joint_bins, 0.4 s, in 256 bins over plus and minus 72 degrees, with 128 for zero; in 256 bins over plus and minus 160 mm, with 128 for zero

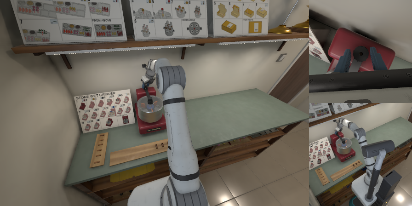R joints 5 38 69 18 52 -42, 785 -14 281, 40 21 -89, 47 -88 0, 41. Torso joints 548. Base. Camera 6 127 731, 75 -21 -63, -27 -96 0

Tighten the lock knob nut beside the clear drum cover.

133 144 98 140 168 65 46 128 128 128 128
